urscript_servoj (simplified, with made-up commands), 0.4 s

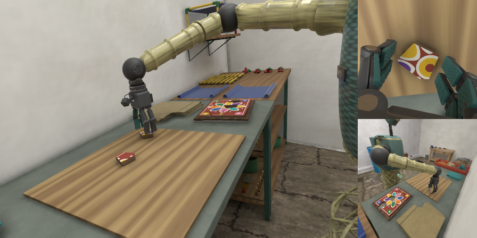R joints 101 33 65 91 99 72 -5, 816 -127 54, 0 0 -100, 86 -51 1, 73. Torso joints 610. Base. Camera 328 579 344, 41 -86 -31, -91 -38 -13
servoj([1.7669, 0.5744, 1.1398, 1.5865, 1.7317, 1.2506, -0.0794])
rq_move(89)
set_torso([0.610])
set_base([0.000, 0.000, 0.0000])

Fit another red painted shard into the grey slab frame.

servoj([1.7544, 0.5709, 1.1335, 1.5830, 1.7230, 1.2373, -0.0773])
set_base([0.000, 0.000, -0.0002])
